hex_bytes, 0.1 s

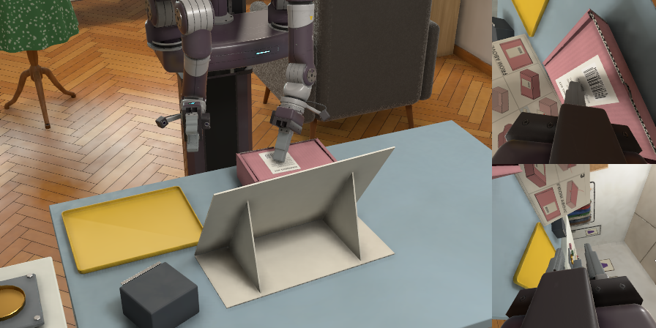R -154 893 1576, 5 -1 -100, 0 -100 1, 40. L 68 955 1586, -27 79 -56, 35 62 70, 0. Base. Camera 1044, -1 52 85, 100 2 0

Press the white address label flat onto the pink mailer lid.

7FC7FB80480080080092184280A79A800800800FD8800800800
